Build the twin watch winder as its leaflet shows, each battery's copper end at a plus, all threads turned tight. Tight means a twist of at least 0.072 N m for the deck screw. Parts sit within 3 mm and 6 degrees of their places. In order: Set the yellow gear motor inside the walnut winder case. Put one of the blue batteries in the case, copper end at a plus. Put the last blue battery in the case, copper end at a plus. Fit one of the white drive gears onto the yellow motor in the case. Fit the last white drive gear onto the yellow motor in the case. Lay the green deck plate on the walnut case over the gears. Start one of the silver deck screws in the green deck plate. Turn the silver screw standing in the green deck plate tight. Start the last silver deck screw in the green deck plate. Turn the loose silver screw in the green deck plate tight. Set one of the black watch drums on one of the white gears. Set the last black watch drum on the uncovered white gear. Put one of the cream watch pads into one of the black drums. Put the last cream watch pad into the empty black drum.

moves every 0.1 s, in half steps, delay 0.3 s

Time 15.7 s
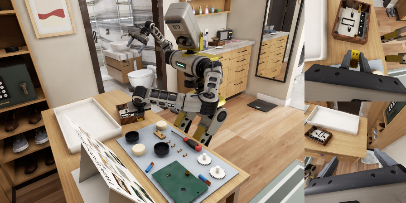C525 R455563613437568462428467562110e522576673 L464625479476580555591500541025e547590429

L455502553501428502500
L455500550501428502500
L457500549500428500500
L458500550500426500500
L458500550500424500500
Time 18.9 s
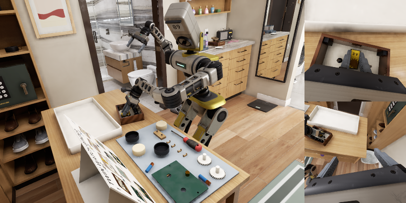C525 R455563613437568462428467562110e522576673 L440639508442579482470499595025e511595458

hold
hold
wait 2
L500472500
L503444495
L517442474502490499500
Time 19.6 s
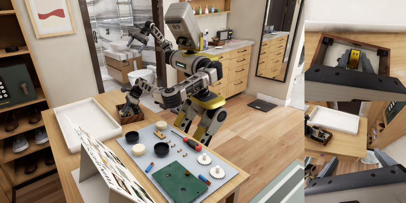C525 R455563613437568462428467562110e522576673 L440640508442579482470499595036e511595458

L535456447502480499500
L551474419502470499500
L563492402500462497500
L567502394502460496500
L570502395502460496500e561496445
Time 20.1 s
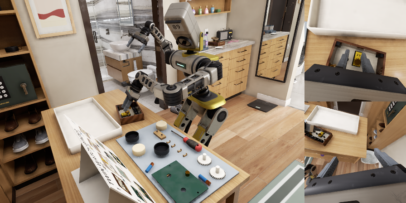C525 R455563613437568462428467562110e522576673 L444628502444580479463499593036e513590453

L572502393500458497500e567494446
L570500395502458499500
L571502396503460498500
L571502396502460496500
L571502396500460497500
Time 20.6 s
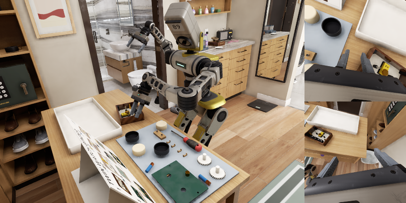C525 R455563613437567462428467562110e523576673 L462627474456581461432498573036e529589438

L571500396500460497500
L572500398502460496500
L571500399503460498497e579484481
L571500399502460499500
L571498399502460499497
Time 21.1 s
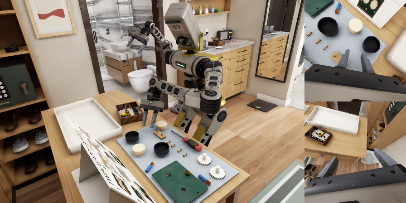C525 R455563613437567462428467562110e523576673 L482627446475583450409498543036e551589428

L569500400503460500500
L571500402503460500500
L572500401503460500500
L571498402502460499496
L571500402502460499500
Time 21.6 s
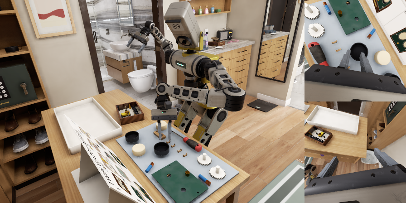C525 R455563613437568462428467562110e523576673 L501627418496585447400499505030e572585424

L569500403503460500497
L569500403503460500500
L567502407500464500500
L551510429500472500500
L532518457500482500500
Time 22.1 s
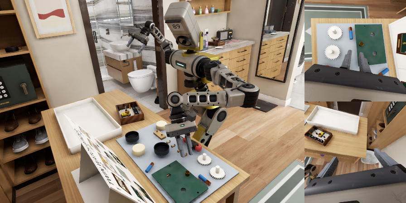C525 R455563613437568462428467562110e523576673 L521627391516586452406499467023e584583425

L514514479500492500500
hold
hold
hold
hold
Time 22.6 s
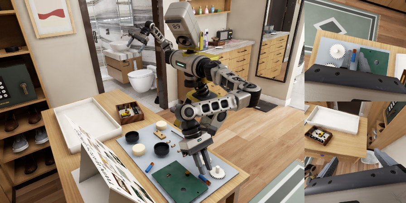C525 R455563613437568462428467562110e523576673 L533630374526587458416500446023e585583425

hold
hold
L504518505500496500500
L508534507
L505536503500496500500
L501530502
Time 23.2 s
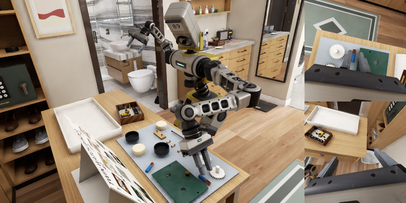C525 R455563613437568462428467562110e523576673 L533630374526587458416500446023e585583425

L498522501
L500518500
L500514500
L500512500
hold
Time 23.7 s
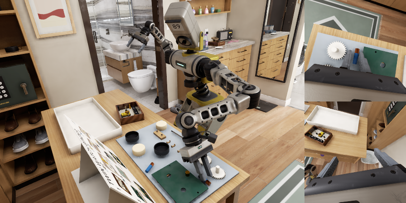C525 R455563613437568462428467562110e523576673 L534639375528587458417500444023e585585425

hold
L500500500500500500477
hold
hold
hold
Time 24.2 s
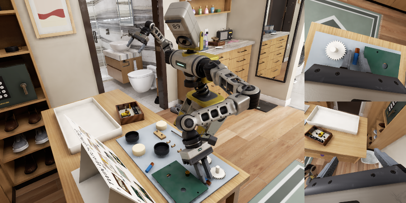C525 R455563613437568462428467562110e523576673 L534641375528587458417500444014e585585425

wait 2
L500470500
L498442504500504500500
L486434521500516500500
L471444541499530498500
L449466568500550500500
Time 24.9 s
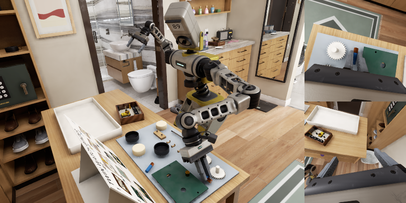C525 R455563613437568462428467562110e523576673 L534634375527587458416499445013e586584425

L436490590500568500500
L429500601500574500500
L427502605502576499500
L426502606502576499500
L427502608503576500500e489498496
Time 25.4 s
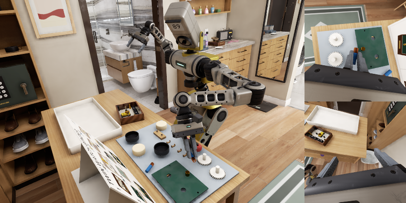C525 R455563613437568462428467562110e523576673 L522626392507586450401500486013e589582426

L428502609503576500500e481500495
L428502612501576502500e475504494
L431502613500576500500e467506493
L435502614500576500500
L436502616502576499500
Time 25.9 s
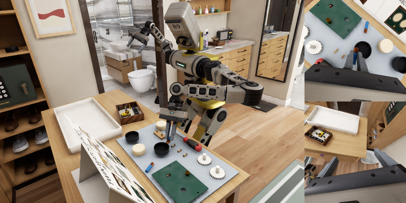C525 R455563613437568462428467562110e523576673 L502627422473586458416500555013e587582426

L437500618503576500500
L440500618501576502500
L444500617500574500500e430510501
L447500617500574500500e424508506
L447500617501574502500e417510514
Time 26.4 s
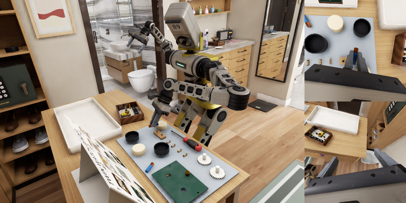C525 R455563613437568462428467562110e523576673 L483627457451587490481500598013e571586424

L450502618502574499500e409510520
L453502618500574500500e404512529
L454500620501574502500e401510539
L455498618501574502500
L456498616500576500500
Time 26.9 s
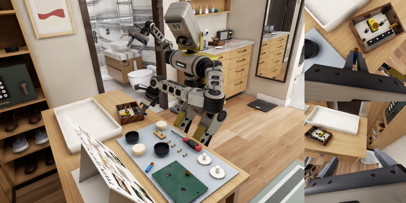C525 R455563613437568462428467562110e523576673 L470627486456587522543500590013e552588427

L459502610500572500500
L468508586501556502500
L480516556501538502500
L491512527501518502500
hold
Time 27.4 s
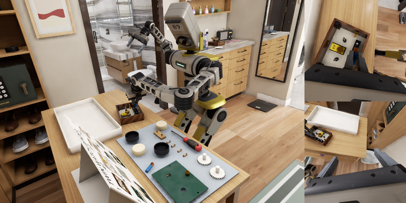C525 R455563613437568462428467562110e523576673 L457628520482587546592499538013e520591446

L499500498498500501500
hold
hold
hold
hold
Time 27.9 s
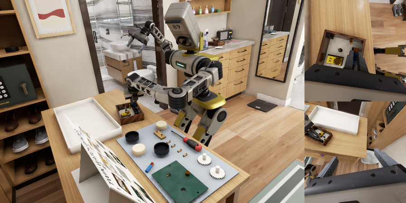C525 R455563613437568462428467562110e523576673 L456629523485587548595500530013e517592449

L498512501
L498524501
L498528501
L500526500
L500520500
L499512498
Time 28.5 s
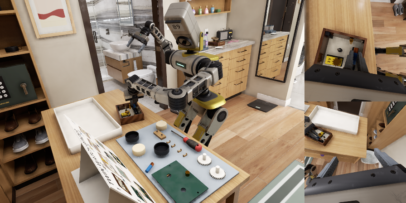C525 R455563613437568462428467562110e523576673 L456633523485587548595500530013e517593449

L499506498
L502504499
L502506499
L500508500
L500506500
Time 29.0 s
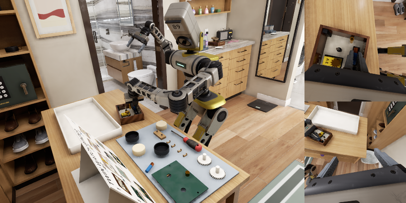C525 R455563613437568462428467562110e523576673 L456637523485587548595500530013e518595449

L500504500
hold
hold
L500502500500502500510
L500500500500502500507
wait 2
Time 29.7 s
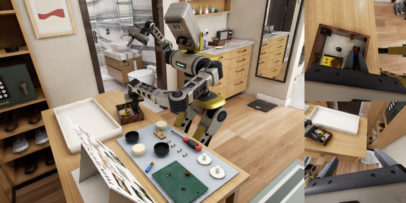C525 R455563613437568462428467562110e523576673 L456638523485586548595500530013e518596449

hold
hold
L500474500
L499450493499496498500
L506452462496480495500
L511468430495464494500
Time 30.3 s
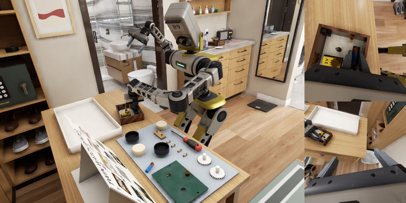C525 R455563613437568462428467562110e523576673 L456637523485587548596500530020e518596449

L516484404494452492500
L519496388491444489500
L519502381490440487500
L520502383491440489500
L520502383491442489500
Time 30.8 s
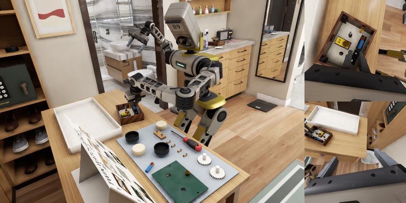C525 R455563613437568462428467562110e523576673 L459628503476590536579497561020e528588438

L522500382490442487500
L522500382490442487500e546478477
L525502382491440489503
L526502383496440488500
L524500385499442486500
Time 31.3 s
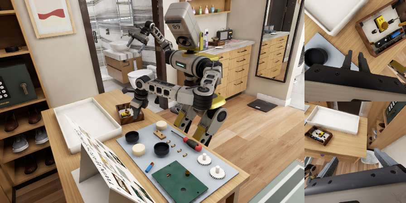C525 R455563613437567462428467562110e523576673 L464628473472595515538497592020e541585431

L525500386502442486500
L527500388505442486505
L527500388506442488500
L525500386506440488503
L524502388505440486500
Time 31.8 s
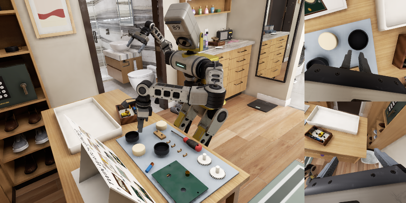C525 R455563613437568462428467562110e522577673 L471628441480598500482497598028e552582427

L525502389505442486500e490488503
L526500391506442488500
L524500395506444488503
L518512422503458490500
L510520454501476494500
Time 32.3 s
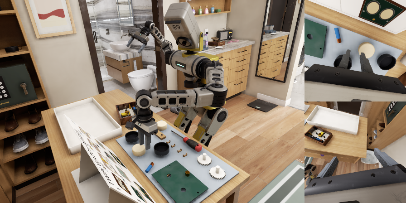C525 R455563613437568462428467562110e522576673 L479628407494600499427497569031e552580427

L506516478500490497500
L499506493499496498500
hold
L500500500
hold
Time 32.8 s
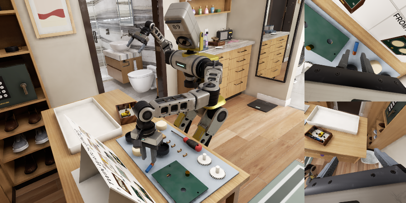C525 R455563613437568462428467562110e522576673 L482631395500600501414500550034e546581429

hold
hold
L500518500500502500500
L500534497
L500540497
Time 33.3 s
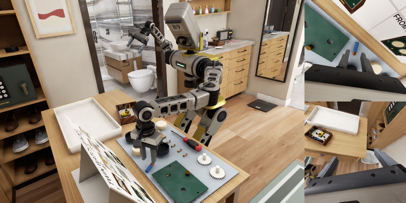C525 R455563613437568462428467562110e522576673 L482631395500600500414500550034e546581428

L500538500
L500528500
L500520500
hold
hold
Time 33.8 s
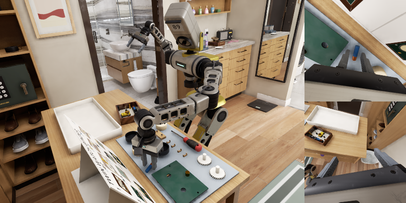C525 R455563613437568462428467562110e522576673 L482640395500600500414500551034e546584429

L500500500500500500466
hold
hold
hold
hold
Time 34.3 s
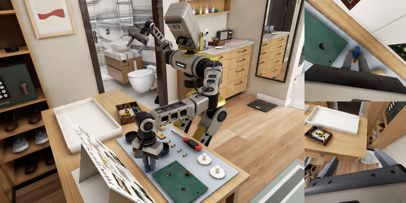C525 R455563613437568462428467562110e522576673 L482642395500600500414500551013e546585429

hold
L500472500
L500444503
L496434521500496500500
L492444545500490500500
L483466576500484500500
L480488602500478500500
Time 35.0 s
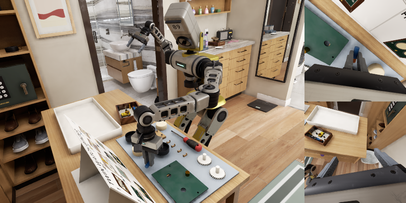C525 R455563613437568462428467562110e522576673 L482632397500600500413500550013e547581428

L480500614502474499500
L479502616503474500500
L477502617503476500500
L475500618502476499500
L477500617500474500500e464494513
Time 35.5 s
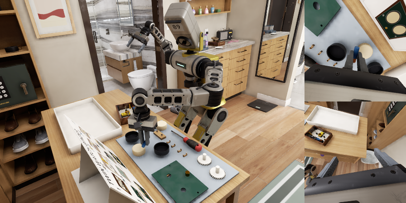C525 R455563613437568462428467562110e522576673 L477628423500600499405500531013e549581428

L477502617500474500500e458496518
L479502616503476500500
L479502616503476500500
L477500614500474500500
L477500617500474500500
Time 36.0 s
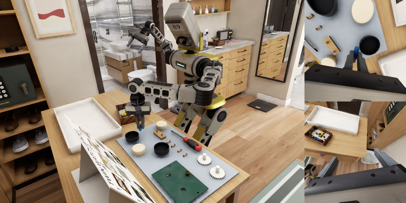C525 R455563613437568462428467562110e522576673 L471628452500600499401500511013e541581430

L479500616500474500500
L477500614500474500500
L477500614501476502500
L479502610503476500500
L485508585502482499500
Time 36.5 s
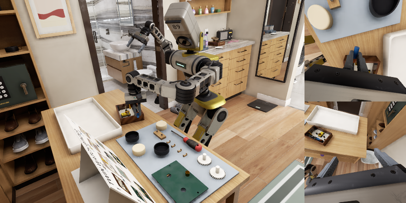C525 R455563613437568462428467562110e523576673 L465628484500600499401500487013e525582441

L489516554500488500500
L495512526
L499504508
hold
hold
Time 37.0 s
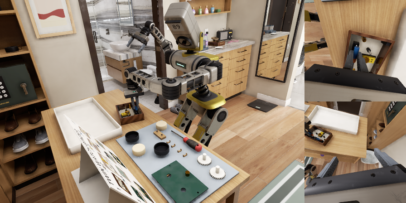C525 R455563613437568462428467562110e523576673 L461631507500600499405500470013e511583455

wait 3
L500512497
L500524497
L502528499
L502524499
L500518500
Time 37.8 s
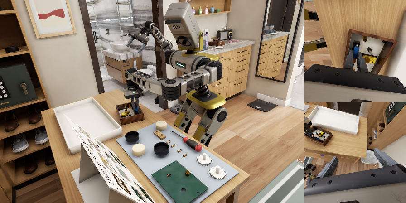C525 R455563613437568462428467562110e523576673 L461633507500600500405500470013e511584455

L500512500
L500506500
L500504497
L500506497
L500510500
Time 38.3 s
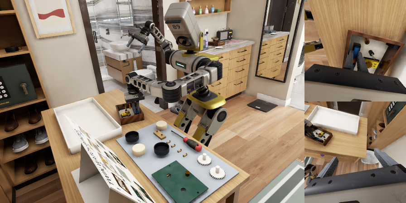C525 R455563613437568462428467562110e523576673 L461638507500600500405500470013e511586455

hold
hold
hold
L500502500500500500510
L500500500500500500507
hold
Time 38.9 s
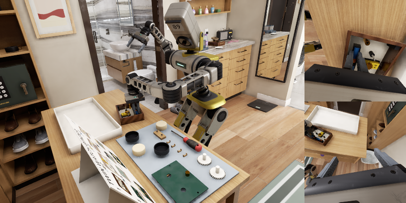C525 R455563613437568462428467562110e523576673 L461639507500600500405500470013e511587455

hold
hold
hold
hold
hold
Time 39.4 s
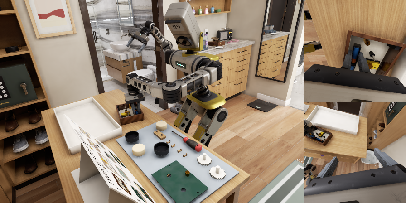C525 R455563613437568462428467562110e523576673 L461639507500600500405500470020e511587455

hold
hold
hold
hold
hold
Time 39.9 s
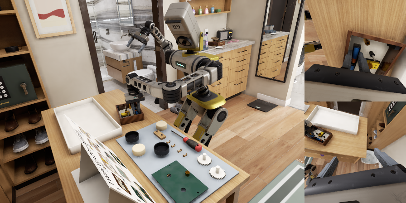C525 R455563613437568462428467562110e523576673 L461639507500600500405500470020e511587455

hold
hold
L502472499
L504448492
L523450464496506501500
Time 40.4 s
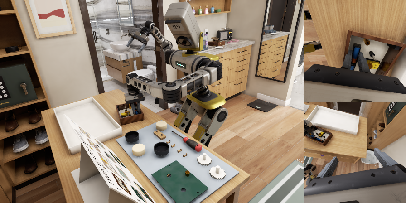C525 R455563613437568462428467562110e523576673 L461639507500600500405500470020e511587455

L545468434490512500500
L561482412486514501500
L568492401483516501500
L568498399483516501500
L570498397484516499500e588484441
